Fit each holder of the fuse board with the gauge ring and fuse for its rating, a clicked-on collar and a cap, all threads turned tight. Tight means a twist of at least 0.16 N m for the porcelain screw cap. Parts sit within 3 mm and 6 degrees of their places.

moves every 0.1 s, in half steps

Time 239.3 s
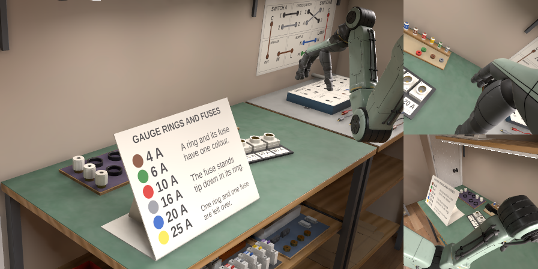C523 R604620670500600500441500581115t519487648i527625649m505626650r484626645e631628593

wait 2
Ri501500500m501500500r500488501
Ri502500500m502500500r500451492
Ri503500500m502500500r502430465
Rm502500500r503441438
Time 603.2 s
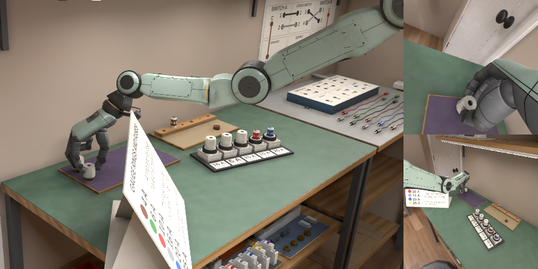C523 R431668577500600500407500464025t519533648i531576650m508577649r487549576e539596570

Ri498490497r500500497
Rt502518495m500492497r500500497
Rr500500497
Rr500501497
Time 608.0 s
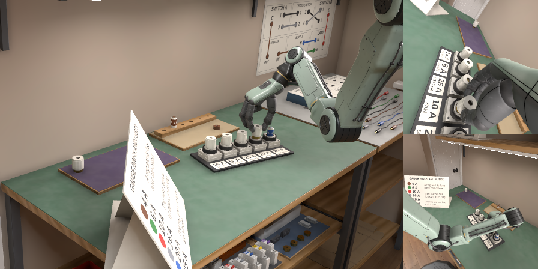C523 R558660655500600500403500478024t518533648i531576650m508577649r487551567e607627588

hold
hold
R500502500500516500500
R500502500500534500500
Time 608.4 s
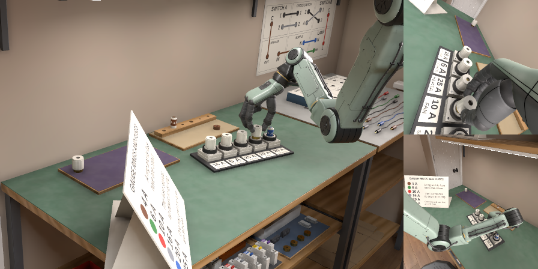C523 R558660655500600500402500482024t518533648i531576650m508577649r487551567e607628586

R500502500500554500500
R500502500500570500500
R500502500500576500500
R500502500502578499500
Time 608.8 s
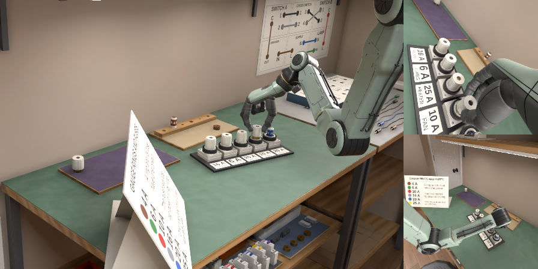C523 R558660655500600499405500530024t518533648i531576650m508577649r487551567e610632574

R500502500502576499500
R500502500503574500500
R500502500503572500500
R500502500500570500500
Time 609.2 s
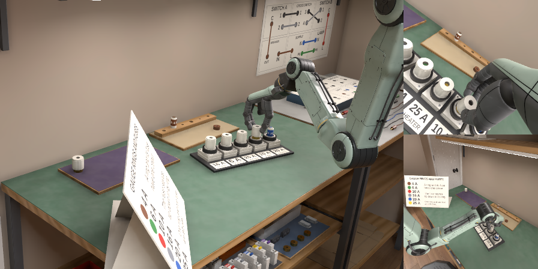C523 R558660655500600500435500576024t518533648i531576650m508577649r487551567e611635562

R500502500500568500500
R500502500502568499500
R500502500502568499500
R500502500500568500500
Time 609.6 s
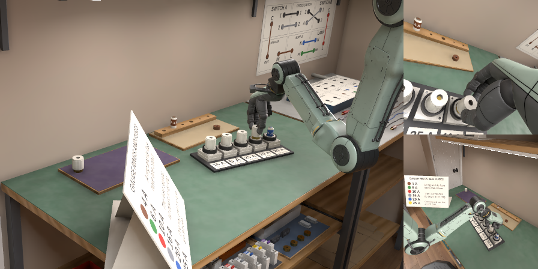C523 R558660655500600500482500598024t518533648i531576650m508577649r487551567e610635559

R500502500500570500500
R500502500499572498500t504519495m500492498r499501500
R501502502499576498500
R501502502499576498500
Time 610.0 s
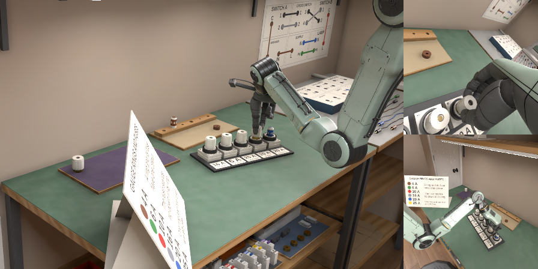C523 R558660655500600500538500593024t519533648i531576650m508577650r486552567e603634564

R500502500500568497500
R500502500500540500500
R500502500500514500500
hold
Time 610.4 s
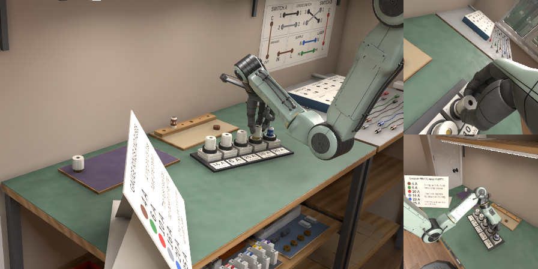C523 R558660655500600501566499575024t519533648i531576650m508577650r486552567e596632569

hold
R501502502498498501500t502513497i499493498m500495498
R501502502498496501500t500504499i500498499m500498499
R500502500500492500500t500499500i500501500m500501500
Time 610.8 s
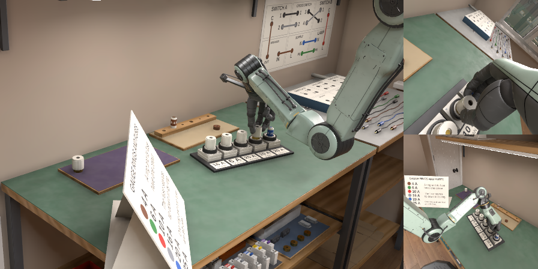C523 R558660656500600500565500576025t519532648i531576650m508577650r486552567e597632570

R500502500500484500500
R498500501500460500500i500501500m500501500
R498500501500438500500t499500500i500501500m500501500
R502500499500430500500t500497500i500504500m500504500
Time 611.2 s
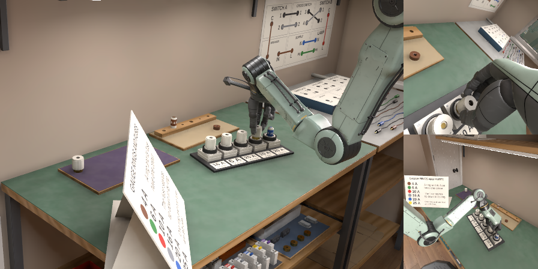C523 R558660656500600500541500591029t519531649i531578650m508579650r486552567e602634565

R502498499500430500500t499496500m500505500
R500498500501430502500
R500500500501430502500t500499500i500502500r500498504
R500498500501432502500t500501500r500499506
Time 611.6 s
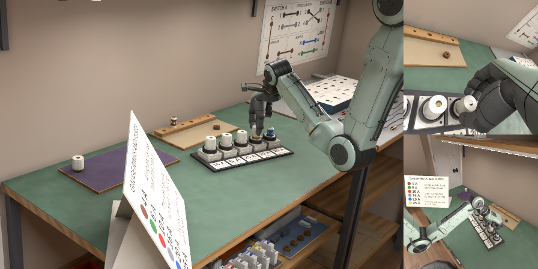C523 R558660655501600500488500599037t519527649i531582650m508584650r486551568e609635559

R500498500500432503500i500502500r501499506
R500498500500432503500t501501500r501499507
R501498502501434502500r500499506
R501500502500432500500r500498505
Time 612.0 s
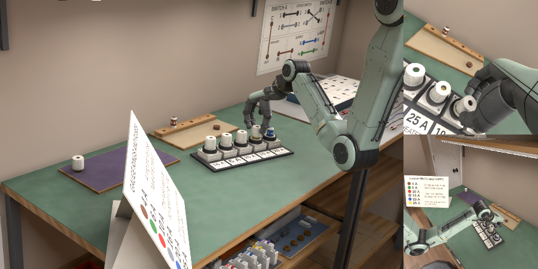C523 R558660655500600501440499580037t519528649i531584650m508584650r487549577e611635561

R500500500498430501500
R500498500498430501500
R500498500500430500500
R500498500500430500500
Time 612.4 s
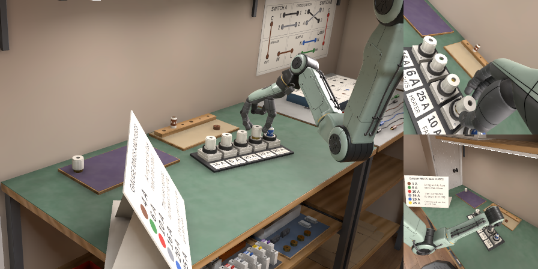C523 R558659655500600501407499537037t520528649i531584650m508584650r487548579e610633571

R501498502497430500500
R501498502497430500500
R500500500499432498500
R500500500499454498500
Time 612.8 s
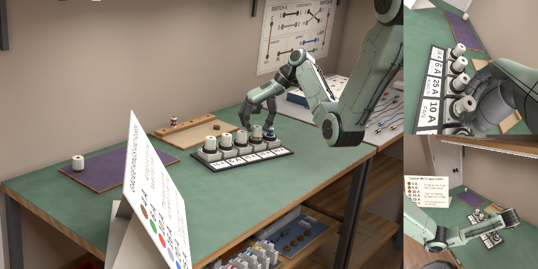C523 R558659655500600501401500485037t520528649i531584650m508584650r487548579e608628585

hold
hold
Rt500501500i499499500m500499500
Rt500504500i499496500m500495500
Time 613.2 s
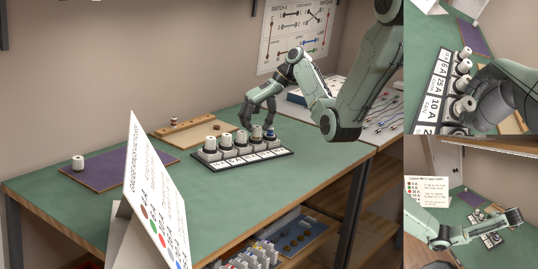C523 R558659655500600500403500478036t520528649i531584650m508584650r487548579e607627588

Rt500505500i500495500
R500500500500502500500i500496500m500495500
Rt500499500i500495500m500495500
R500500500500506500500t500501500i500499500m500499500
